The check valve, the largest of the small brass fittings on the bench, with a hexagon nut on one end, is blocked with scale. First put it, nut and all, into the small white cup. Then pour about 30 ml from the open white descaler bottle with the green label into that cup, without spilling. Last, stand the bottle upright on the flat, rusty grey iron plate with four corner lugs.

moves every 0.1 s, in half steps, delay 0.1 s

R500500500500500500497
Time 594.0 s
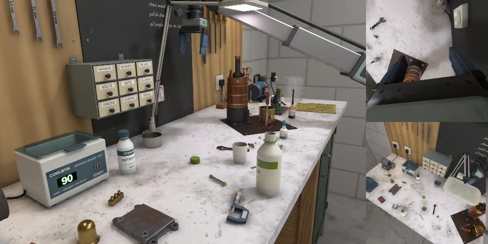C515 R505505533487599491421495562094e534460535

R502510495498498501500
R506526489496496502490
R511550475491492504500
R515572465487490506492
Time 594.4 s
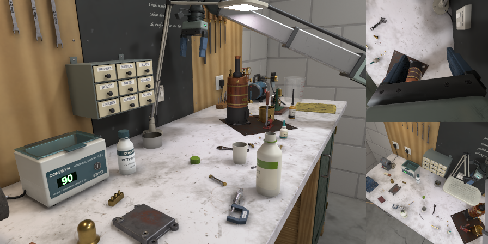C515 R505509531487598489420496560084e535462534

R521590458485488506500
R524594455483486505491
R531590451483484505500
R540588447482484508492
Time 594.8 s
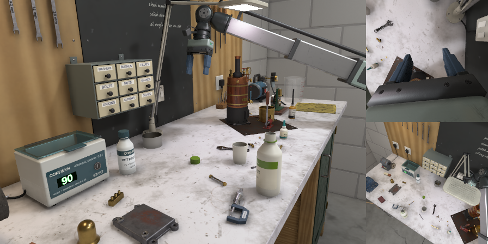C515 R509525524484596478416498554067e541479533

R556576444482484508500
R570562445481484506492
R581548446481484506500
R588534448484484507494
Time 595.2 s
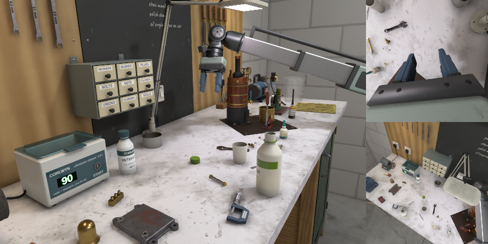C515 R523543511483591462409501542051e554497529

R596522449484486507500
R599516452485486505494
R598512454485486505500
R590510456485488505500
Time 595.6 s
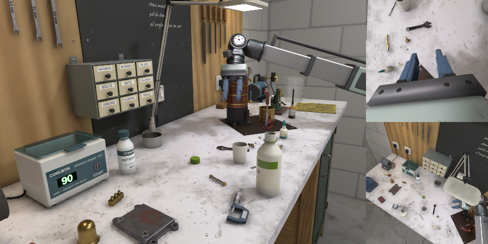C515 R540547502483586451406500534039e573506526

R576508464489490505500
R550506475493492503500
R525502487
R509500496497498499497
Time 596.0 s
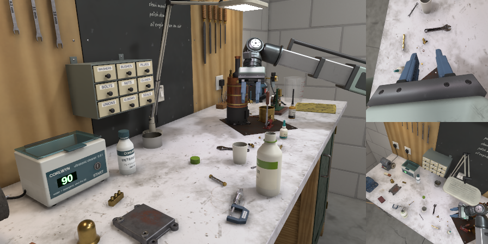C515 R557549494484580443403499526039e589510523

hold
hold
hold
hold
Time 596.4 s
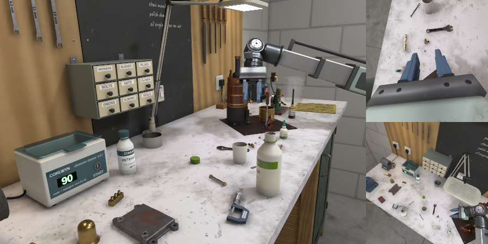C515 R557549493485580442403500526036e589511523

hold
R499512492
R496524480
R493542468500498500500
R490554458
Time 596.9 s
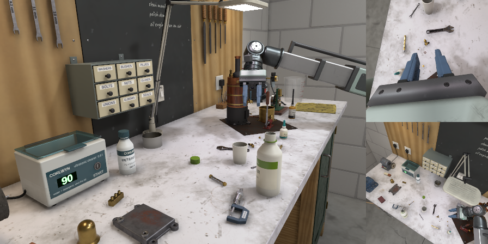C515 R556552491485580442403500525036e589513522

R489564450500498500500
R490568448500498500500
R489564450500498500500
R489556457500498500500
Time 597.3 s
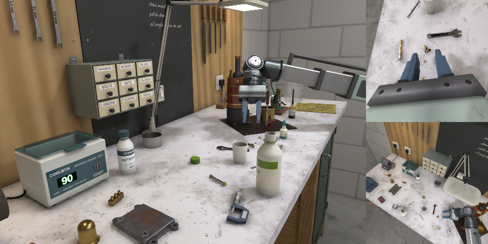C515 R554566480486580442403500524036e587524513

R493542468
R496526480501498502500
R499512492
R499504498500500500500
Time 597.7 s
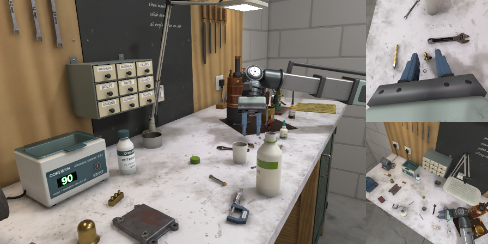C515 R553574474486580442403500522036e585532507

hold
hold
R500510496
R499522492
R497532488
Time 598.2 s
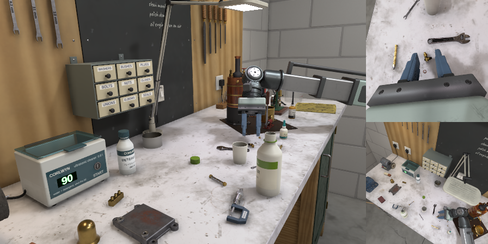C515 R553575474486580442403500523036e585533506

R498534490
R499530494
R499522498
R500510500
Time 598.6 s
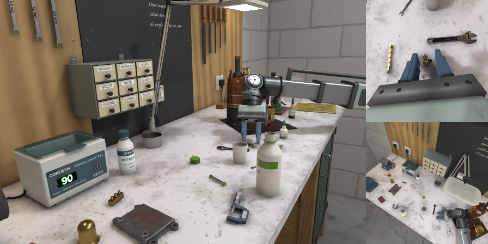C515 R552582472486580442403500523036e585539505

hold
R500500500500500500497
hold
hold
hold
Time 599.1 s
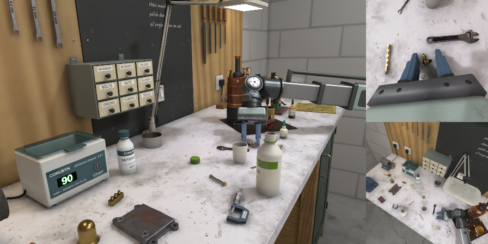C515 R552583472486580442403500522037e585540505

R500500500500500500497
hold
R500500500500500500497
hold
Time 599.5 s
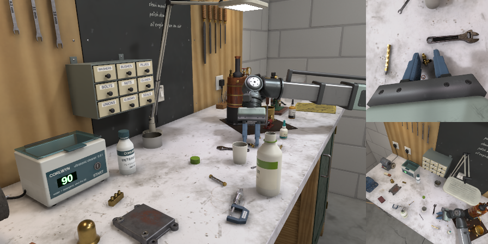C515 R552583472486580442403500522030e585540505

R500500500500500500497
hold
R500500500500500500497
hold
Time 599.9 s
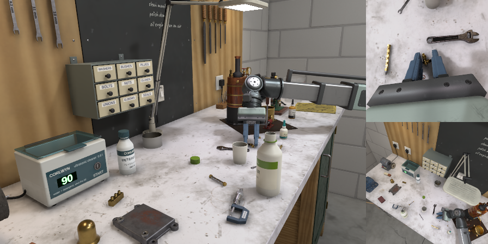C515 R552583472486580442403500522024e585540505

R500500500500500500497
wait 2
R500482500
R499462498
R496438491
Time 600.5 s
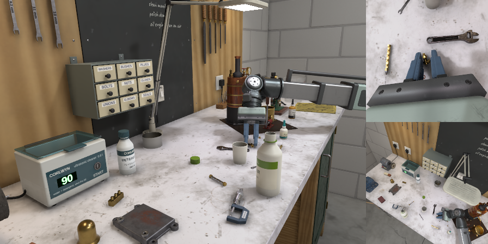C515 R552583472486580442403500522021e585539505

R492426482
R480420461500502500500
R466430438
R455454419500502500500
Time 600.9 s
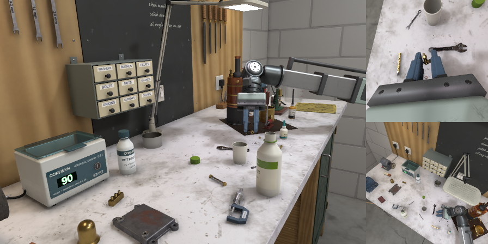C515 R550567468486580442403500523021e583526501

R451476408500504500500
R453490409
R457496418498502501500
R467500440498502501500
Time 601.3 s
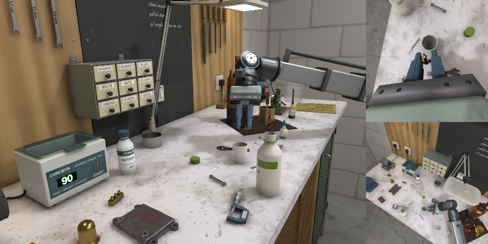C515 R542560452485581443403500525021e573520485

R479500461
R489500481
hold
hold
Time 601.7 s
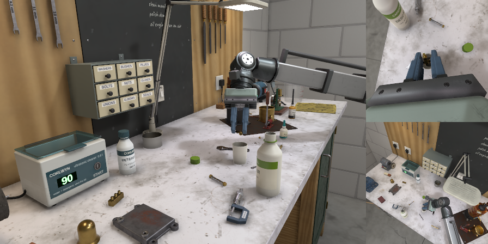C515 R536560440484580442403500526021e568520477

hold
hold
R501510502
R503520503
R504526505
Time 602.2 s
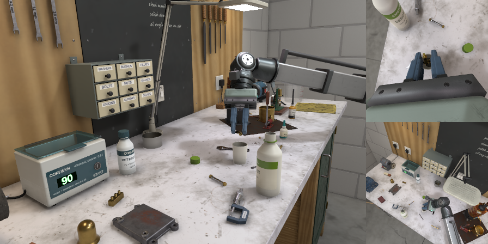C515 R535561440484580442403500526021e569521477

R502526505
R502524504
R501520502
R501510502
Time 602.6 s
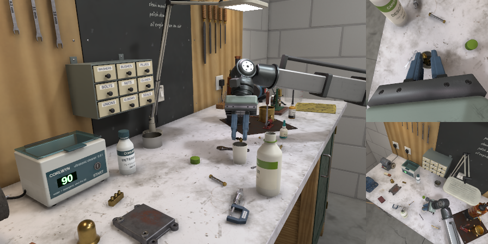C515 R536566441484580442403500526021e569525478

R501504502500500500511
hold
hold
hold
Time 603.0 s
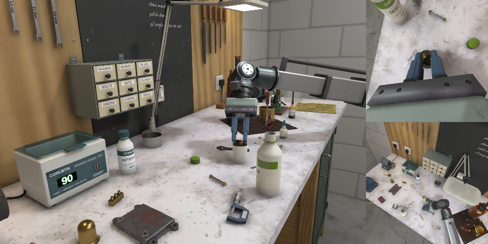C515 R536568441484580442403500526021e570527478

hold
hold
hold
hold
R500484500
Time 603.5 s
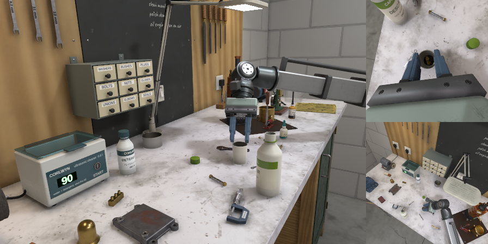C515 R536568441484580442403500526032e570527478

R501468497500502500518
R502448486498504501500
R506436469496506502540
R511436445491512504540
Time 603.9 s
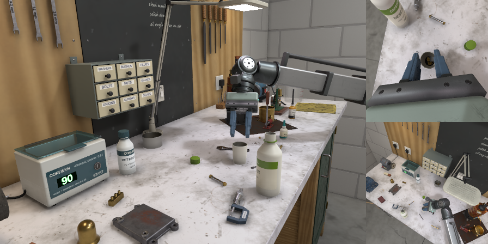C515 R536562440483580442404500527036e570522477

R515446425487518506540
R519462410485520506532
R520474408485522506500
R520482408484522507500
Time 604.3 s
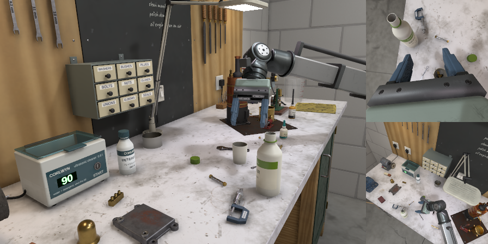C515 R539550426474574439407499538072e578514466

R521484405484522507500
R518482413485520506500
R517480425487518506500
R512482444489512505500
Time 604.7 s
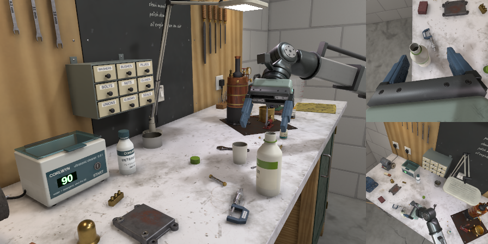C515 R544546407461566436415499552086e589515451

R509488465493508503500
R503494483
hold
hold
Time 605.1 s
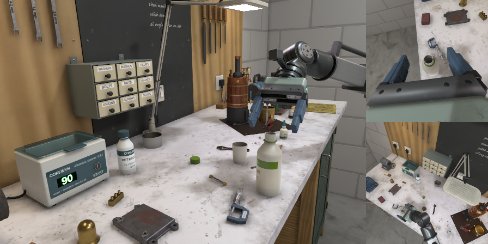C515 R546544398455562436418500558086e594515444

hold
R497516499
R497534497500500500497
R495556493
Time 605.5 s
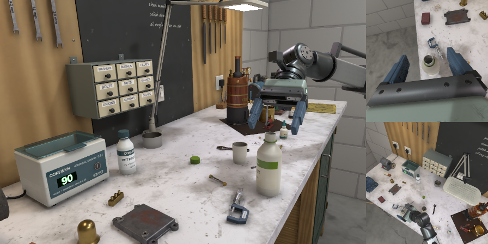C515 R545545398455562436418500558086e594516444

R494568492501500502500
R491578491
R491574489500500500496
R489560485
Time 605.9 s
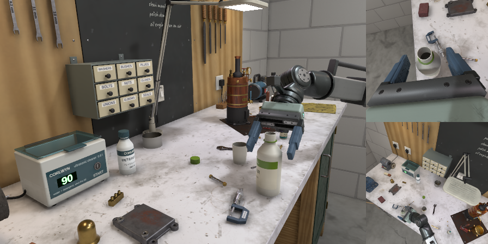C515 R544560396454561436418500558079e593528443

R488550483
R489534485
R491526489
R495512493
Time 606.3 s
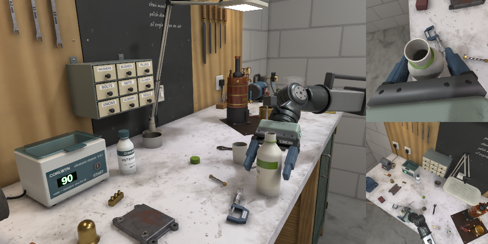C515 R542570393455561436418500558079e590538440

R497504497500500500497
hold
R500500500500500500496
hold
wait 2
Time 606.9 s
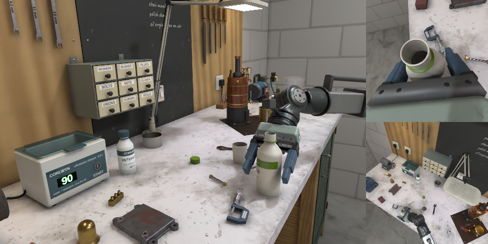C515 R541571392455561436418500558079e590539439

hold
hold
R500500500500500500496
hold
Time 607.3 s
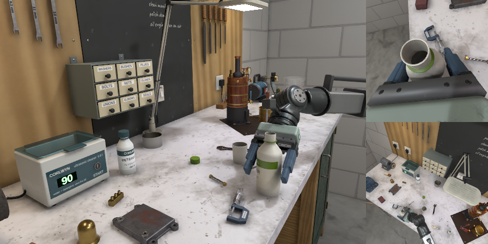C515 R541571392455561436418500558075e590539439

R500500500500500500496
hold
R500500500500500500496
hold
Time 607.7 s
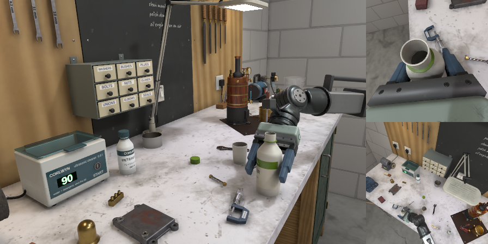C515 R541571392455561436418500558067e590539439

R500500500500500500496
hold
R500500500500500500496
hold
R500500500500500500496
R500500500500500500505
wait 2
R500484500
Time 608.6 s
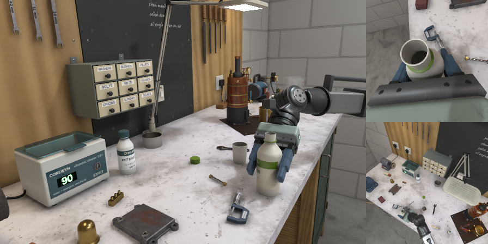C515 R541571392455561436418500558059e590539439

R500464504
R499444518506504499500
R499438538513508499500
R499446562521514497500
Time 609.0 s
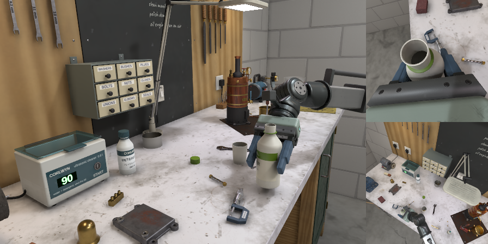C515 R541566393454562436418500558059e590533439

R499460581527518497500
R498470590531520497500
R499480592533520496500
R499488592533520496500
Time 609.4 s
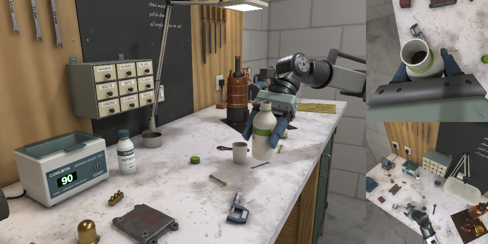C515 R541556407450572452425491566059e592520444

R500494594531520497500
R500502594531520497500
R499506592533520496500
R499512592533520496500
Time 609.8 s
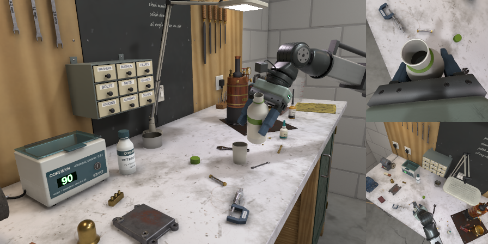C515 R541554426447581477435477572059e594514448

R501518591531520495500
R502526593531520495500
R502534593533520496500
R502538582531518497500
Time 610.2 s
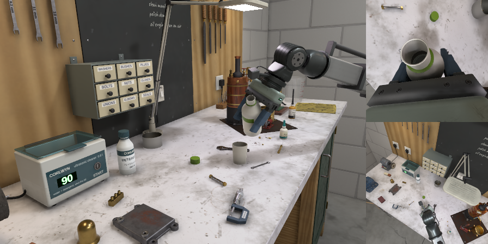C515 R541558449448585508446460574059e593516452

R501538572531516495500
R500532548530510493500
R498526525528506490500
R497520503526502490500
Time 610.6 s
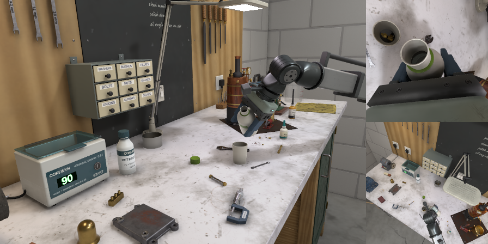C515 R541565464453582532452446569059e591524453

R498516495524502489500
R498512495518500492500
R498508495515500494500
hold
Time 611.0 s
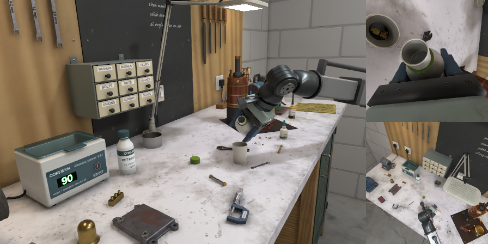C515 R540569464459579545449439561059e587529446

hold
R500500500
hold
hold
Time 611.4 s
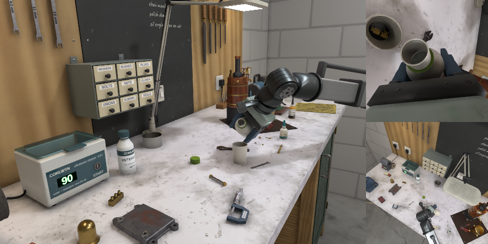C515 R540570463460578549448437558059e586530444

hold
hold
hold
hold
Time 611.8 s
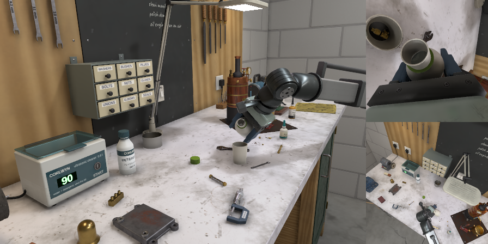C515 R540570463460578549448437558059e586530444

hold
hold
hold
R503508507509500496500
